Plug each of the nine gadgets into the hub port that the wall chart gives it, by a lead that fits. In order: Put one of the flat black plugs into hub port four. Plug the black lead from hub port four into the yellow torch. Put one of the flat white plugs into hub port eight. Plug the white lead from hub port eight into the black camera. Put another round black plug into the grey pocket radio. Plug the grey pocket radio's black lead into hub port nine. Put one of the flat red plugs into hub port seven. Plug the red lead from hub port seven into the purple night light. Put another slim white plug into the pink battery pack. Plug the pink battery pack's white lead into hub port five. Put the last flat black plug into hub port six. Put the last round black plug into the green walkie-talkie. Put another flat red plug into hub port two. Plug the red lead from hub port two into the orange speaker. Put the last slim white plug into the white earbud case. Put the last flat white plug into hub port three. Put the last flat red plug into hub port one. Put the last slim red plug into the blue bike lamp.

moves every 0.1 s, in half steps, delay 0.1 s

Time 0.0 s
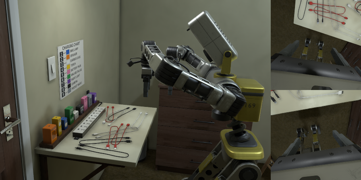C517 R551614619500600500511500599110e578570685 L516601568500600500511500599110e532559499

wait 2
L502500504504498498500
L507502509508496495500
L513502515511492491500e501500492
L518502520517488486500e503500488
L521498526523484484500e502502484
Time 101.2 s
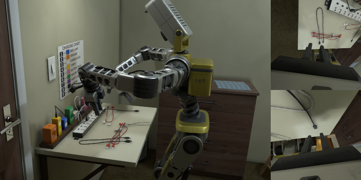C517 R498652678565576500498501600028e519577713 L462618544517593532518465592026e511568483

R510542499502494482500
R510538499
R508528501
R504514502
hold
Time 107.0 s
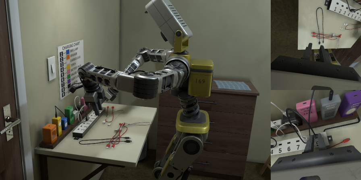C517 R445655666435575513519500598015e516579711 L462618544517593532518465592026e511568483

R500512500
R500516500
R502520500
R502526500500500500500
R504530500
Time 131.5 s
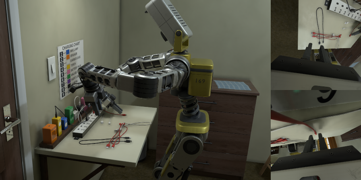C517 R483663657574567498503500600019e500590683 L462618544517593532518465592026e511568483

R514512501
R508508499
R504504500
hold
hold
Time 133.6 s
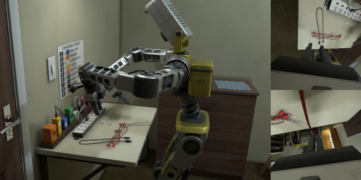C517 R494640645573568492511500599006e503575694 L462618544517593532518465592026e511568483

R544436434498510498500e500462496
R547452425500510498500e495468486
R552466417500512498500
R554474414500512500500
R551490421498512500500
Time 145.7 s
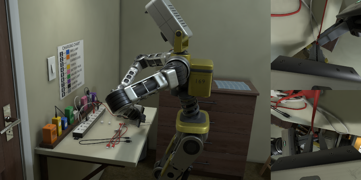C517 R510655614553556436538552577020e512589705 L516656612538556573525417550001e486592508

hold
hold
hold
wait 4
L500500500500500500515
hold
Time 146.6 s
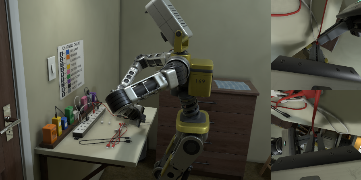C517 R510655614553556436538552577011e512589705 L516656612539556573525417550001e486592508

hold
hold
L500498496
L499492490
L498486480
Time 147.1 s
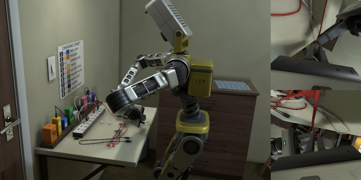C517 R510655614553556436538552577011e512589705 L516656611539556573525417550016e487592508

L497480470
L499480468
L498484476
L499490486
hold
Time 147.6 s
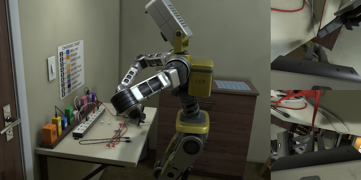C517 R511655614553556436538552577011e512589705 L515651605538556573525417550016e492589500

hold
hold
R500490500 L489492487496500500500
R498480502 L475482472492498501504
R489470513504500504500 L457466450486494503500
R477464528507500507500 L441452433478494504503
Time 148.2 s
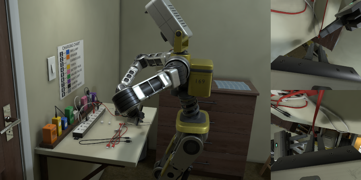C517 R510653614553556436538552577011e512588705 L513649601538558572525419553020e495586497

R458466548511500513500 L430446422474492504500
R446474565516502517500e512448521 L428444418474492504500
R437478576518502518500 L426444417474492506500
R435478580520502520500 L424446415474492506503
R433480581520500520500 L423452413474492504500e529476485
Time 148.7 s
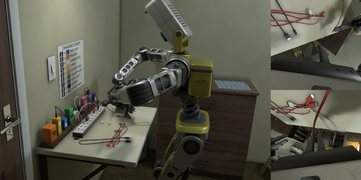C517 R499645628544569443533547582011e515577711 L495635581530574560525433570023e508575485

R433480581520500520500 L423456413474492504500
R434482583520502520500 L421460413474492504500
R434484583520502520500 L419464411473492507500
R434484583520502522500 L421466413474492506500
R434486583520502522500e508474503 L428468418476494504500
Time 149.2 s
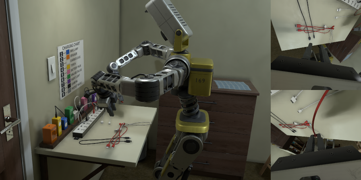C517 R481640650529585456526537589011e519568714 L475624558522587544521452585026e513570482

R434486583520502520500e504476500 L444474439480496504500e487484509
R431486581520500520500e502484498 L462484459486496503500
R432486583520500522500e502484498 L480492480
R434486583520502522500e498488496
R434484583520502522500e498490496
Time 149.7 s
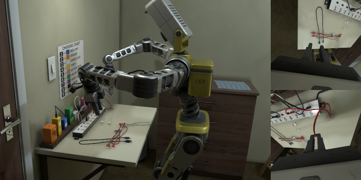C517 R463636672511595472520525595011e521562714 L462618544518593532519465592026e511568484

R432484583520502522500e493490493
R432486583520502522500
R433488581520502520500
R435492575520502520500
R434496565520502522500
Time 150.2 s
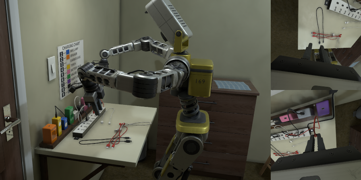C517 R445632694492599489518512598011e519561712 L462618544517593531519465592026e511568484

R436504544520502522500
R442512526518502518500
R455516512513500515500e480506480
R471512507509500511500
R486504501
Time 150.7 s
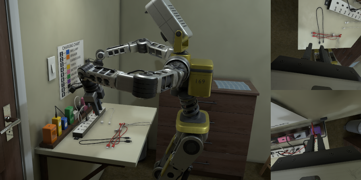C517 R430633705475597505519499598011e513563708 L462618544517593531519465592026e511568484

R496502500
hold
hold
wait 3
R502508502
R502516504
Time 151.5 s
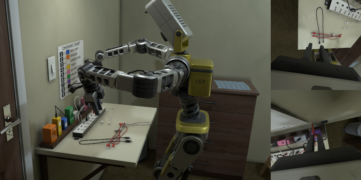C517 R428634705473596507519498598011e513564707 L462618544517593532519465592026e511568484

R503526508
R503532512
R503534510500500502500
R501528508
R500518504
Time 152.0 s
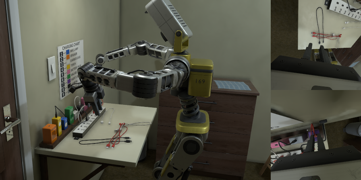C517 R428641707472596507519498598011e513567707 L462618544517593532519465592026e511568484

R500510500
hold
hold
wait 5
R500498500
R500494500500500502500
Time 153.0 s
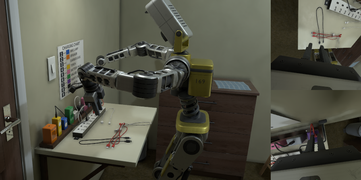C517 R428643708471596508519498598011e513569708 L462618544517593532519465592026e511568484

R502492498504500522500
R505494491510500543500e555482551
R507498487509500549500
R505498485506500546500
R503498488506500538500
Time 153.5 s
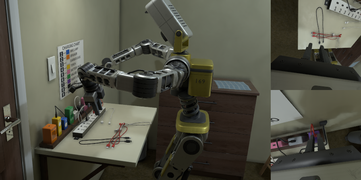C517 R429642706449585512520497598011e521566715 L462618544517593532519465592026e511568484

R501502492502500522500
R500504498501500508500
R498504500e507516505
R500504500e507516505
R500508502
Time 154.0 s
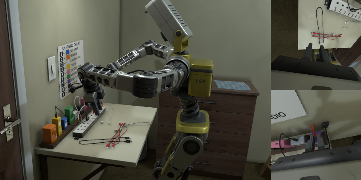C517 R430642704435575514520499598011e526569719 L462618544517593532519465592026e511568484

R500510500
R500516500
R502520500
R504526500
R504532500
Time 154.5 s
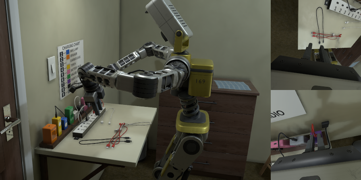C517 R430643704434574515520499598011e526571719 L462618544517593532519465592026e511568484

R506532499
R504530500
R506528499
R504524500
R502512500
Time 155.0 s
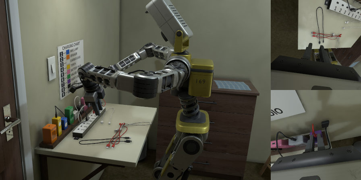C517 R430645704433572515520499598011e526572720 L463618543517593532519465592026e511568484

R500504500
R500502500
hold
hold
R500502500500500498510
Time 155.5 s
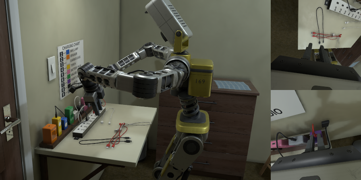C517 R430644704435574514520499598011e526571719 L462618544517593532519465592026e511568484

hold
R500502500500500500500
hold
hold
hold
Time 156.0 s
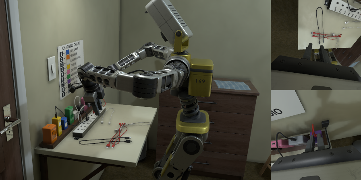C517 R430644705435574514520499598011e526571719 L462618544517593532519465592026e511568484

hold
hold
R502498500
R506492499
R514482497
R527470493
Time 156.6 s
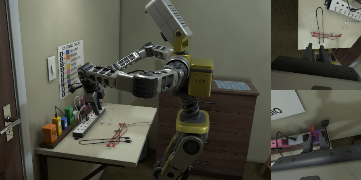C517 R430644704435575514520499598021e526571720 L462618544517593532519465592026e511568484

R541460492
R555454489e546474524
R563456482496502496500
R559468468487510489500
R548486453478518482503
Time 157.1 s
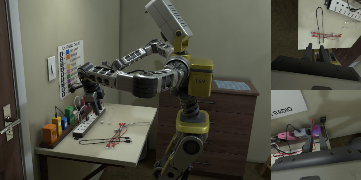C517 R442634702435575514520499598021e537566725 L462618544517593532519465592026e511568484

R533504441469524475500
R523518429463530469500
R521522426461534468500
R521524426459534466500e458498476
R521524426459532466500
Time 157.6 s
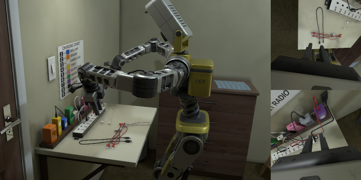C517 R451635686457590503545518588024e532564723 L462618544517593531519465592026e511568484

R519522426459532468503
R521524426459534468500
R521524428459534468500
R521526428459532466500
R521526428459532466500
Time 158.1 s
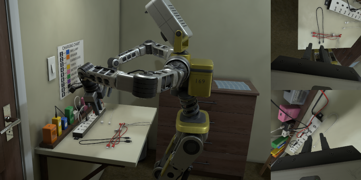C517 R457641666483596477576528559027e524568718 L462618544517593531519465592026e511568484

R521526426459534468500e485532489
R519526426459534468500
R521526428459534468500
R519528430459534468500
R520530432463530471500
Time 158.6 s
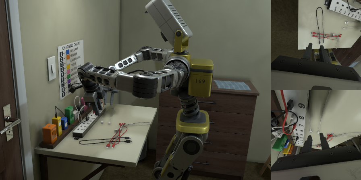C517 R463648646499583445596516523027e520578715 L462618544517593532519465592026e511568484

R516534438469526475500
R512542455478518484500
R505546469487508491500
R502538484
R501524492
